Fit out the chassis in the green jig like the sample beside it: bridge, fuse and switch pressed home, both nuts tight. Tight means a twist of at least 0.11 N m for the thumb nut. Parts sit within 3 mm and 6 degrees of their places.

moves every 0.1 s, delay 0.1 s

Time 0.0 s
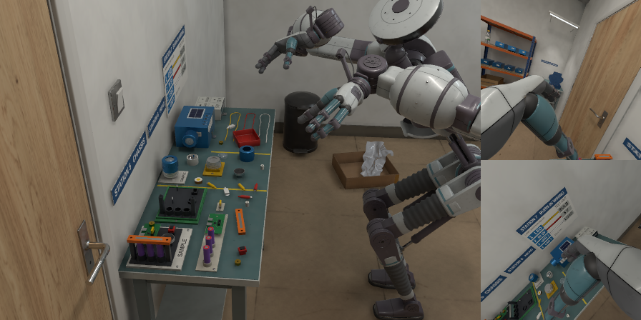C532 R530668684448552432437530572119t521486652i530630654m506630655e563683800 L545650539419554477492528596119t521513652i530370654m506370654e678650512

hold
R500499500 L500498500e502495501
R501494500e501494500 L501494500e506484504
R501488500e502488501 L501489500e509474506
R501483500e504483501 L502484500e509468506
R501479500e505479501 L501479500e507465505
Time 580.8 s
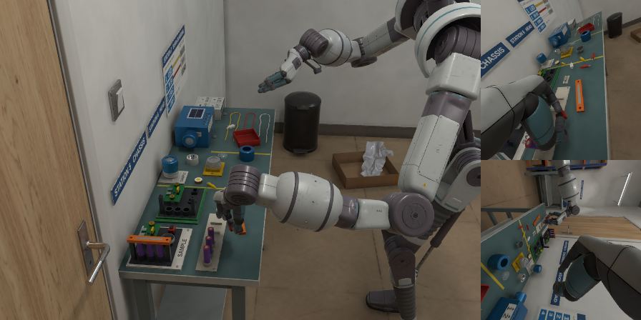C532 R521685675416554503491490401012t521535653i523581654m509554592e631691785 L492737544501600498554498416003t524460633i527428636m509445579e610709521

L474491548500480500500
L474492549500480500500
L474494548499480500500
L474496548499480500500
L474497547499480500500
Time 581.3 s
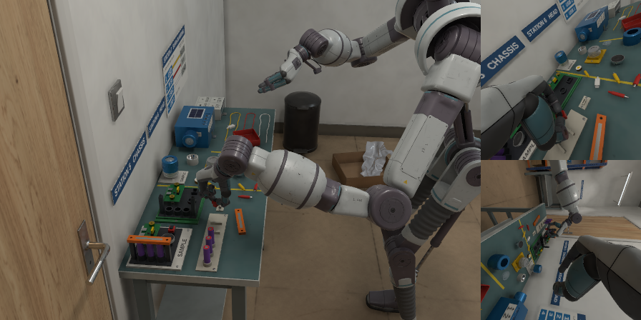C532 R521685675416554503491490401012t521535653i523581654m509554592e632691785 L479733567503600498580496440003t524460633i527428636m509445579e601714536

L474498547499480500500e480507543
L475500546499480500500e481506545
L476503544499481500500e482504545
L479506539499481500500
L483510532499482500500
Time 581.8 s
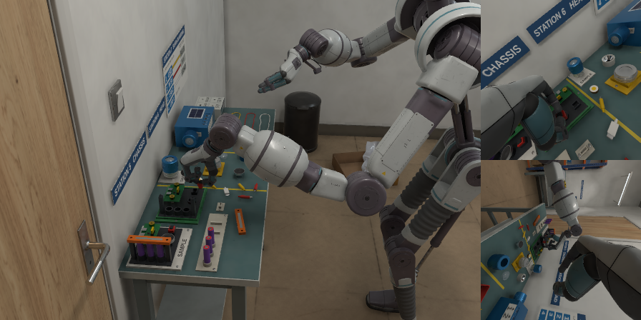C532 R521685675416554503491490401012t521535653i523581654m509554592e632691785 L466732590505600499596495471003t524460633i527428636m509445579e590717557

L489514522499486500500
L494517510499492500500
L498514503
L500509499500499500500
hold
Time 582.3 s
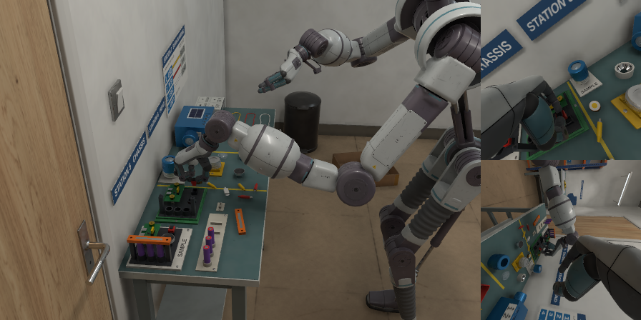C532 R521685675416554502491490401012t521535653i523581654m509554592e632691785 L461738599506600499599494491003t524460633i527428636m509445579e587718569

hold
hold
L500503501499500500500
L500507501
L501509501
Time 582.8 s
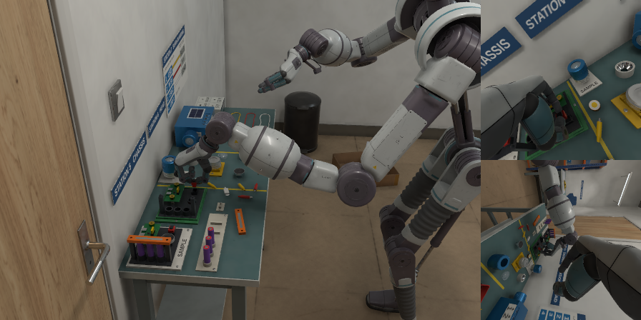C532 R521685675416554502491490401012t521535653i523581654m509554592e632691785 L461739599506600499599494492003t524460633i527428636m509445579e588718569

L500508500500500501500
L500506500
L500505500
L500505500
L500506500
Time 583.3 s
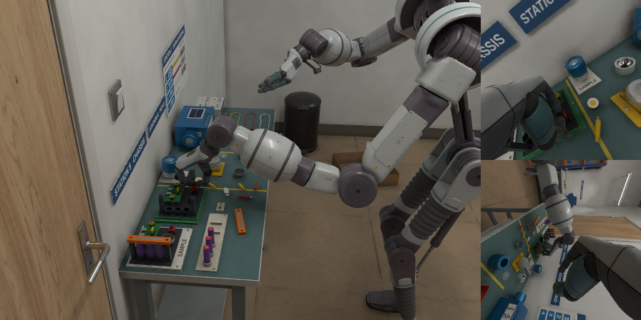C532 R521685675416554502491490401012t521535653i523581654m509554592e632691785 L461743599505600499600495492003t524460633i527428636m509445579e589719569

hold
hold
hold
L500503500t500492497i502510494m500499500
L500505500t500494498i501507496
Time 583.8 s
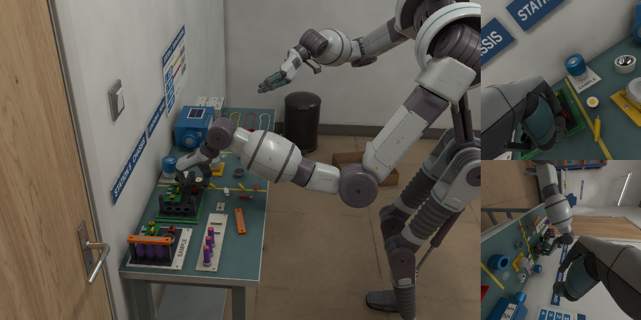C532 R521685675416554502491490401012t521535653i523581654m509554592e632691785 L461744599505600499600495492003t524460633i527428636m509445579e589719569

L500505500t500498500i500503499m500501500
Lt501500500i500499500m500501500
Lt500501500
Li500498500
Lt500501499
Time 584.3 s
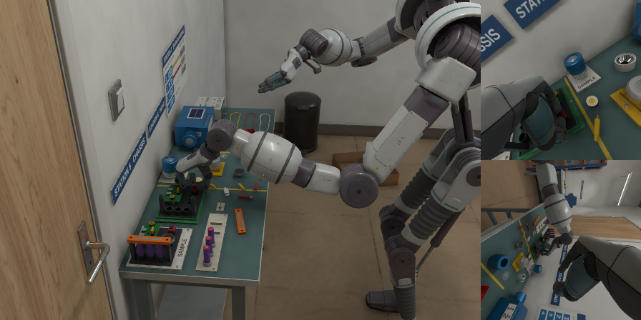C532 R521685675416554502491490401012t521535653i523581654m509554592e632691785 L461745599505600499600495492005t524462634i527427636m509445579e590720569

Lt500503499i499496500
Lt500506500i499491500m500500504
Lt500504500i499490499m500500507
Lt500501500i499492499m500501510
L500500500t500498500i499493500m500501509
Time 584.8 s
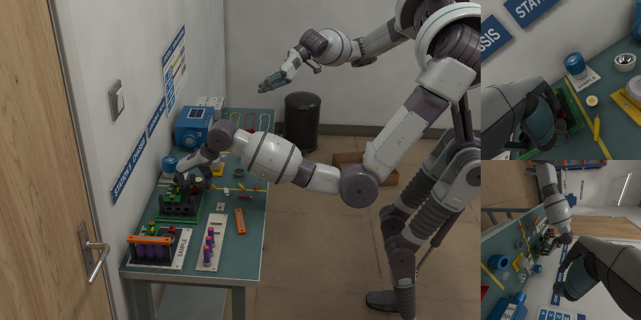C532 R521685675416554502491490401012t521535653i523581654m509554592e632691785 L461745599505600499600495492013t524466633i526420634m509445584e590720569

Lm500500506
Lm500499503
Lm500499502
Li499497501m499499502
Li499498502
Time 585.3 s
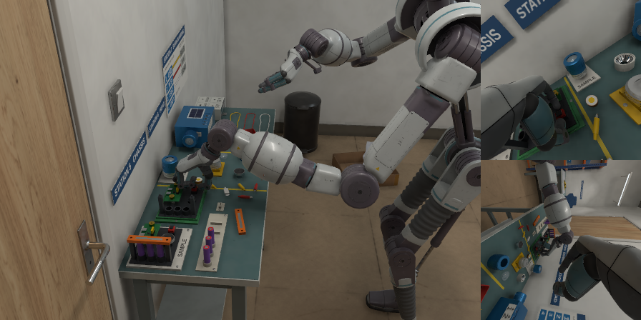C532 R521685675416554502491490401012t521535653i523581654m509554592e632691785 L461745599504600499600495492013t524464633i526417634m509446592e590720569

Lm499499502
hold
Lm500499502
L498499501500500500500i500499501
L499496501500500501500i500500501
